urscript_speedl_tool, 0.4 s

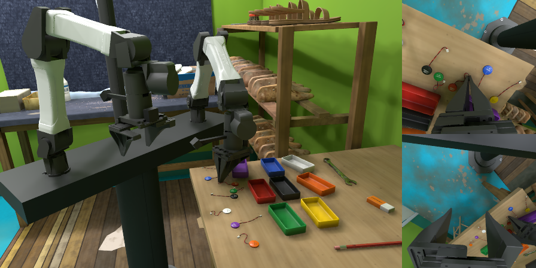R -183 289 732, 1 100 0, 68 0 73, 75. L 35 437 818, -7 100 -4, -61 -1 79, 3. Camera 449, -2 34 94, 100 5 0

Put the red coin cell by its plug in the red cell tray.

speedl(in_tool([0.000, 0.000, 0.000, 0.00, 0.00, 0.00]), a=5) # right
rq_move(0) # right
speedl(in_tool([-0.004, 0.008, -0.004, -0.03, -0.02, 0.03]), a=5) # left
rq_move(255) # left
